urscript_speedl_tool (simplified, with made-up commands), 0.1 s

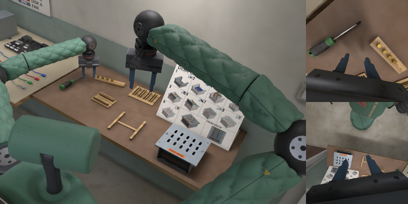R 34 553 787, 0 100 0, -100 0 10, 54. L -248 972 1428, 0 100 -3, 96 0 26, 46. Base. Camera 1034, 8 61 79, 99 -13 0

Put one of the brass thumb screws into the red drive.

right: speedl(in_tool([0.002, 0.005, -0.001, 0.00, 0.00, 0.00]), a=5)
right: rq_move(129)
left: speedl(in_tool([-0.069, 0.260, -0.021, -0.01, 0.04, -1.96]), a=5)
left: rq_move(147)
set_base([0.000, 0.000, 0.00])
